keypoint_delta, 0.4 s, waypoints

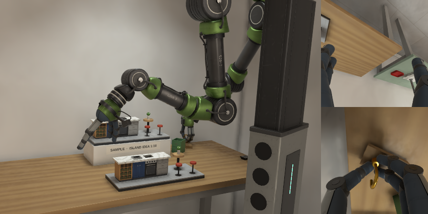R 182 542 2060, 0 100 0, 62 0 -78, 2, tips 0 -10 145, 12 12 147, -12 6 146. L -194 306 1107, -35 91 22, -54 0 -84, 126, tips 0 75 145, 12 -74 147, -12 -74 147. Base. Camera 580, 1 17 99, 100 -4 0

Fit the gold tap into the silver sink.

R499489500504500497498500504t500505498i500493498m500499499 L500500500500500500500500500 B500500500
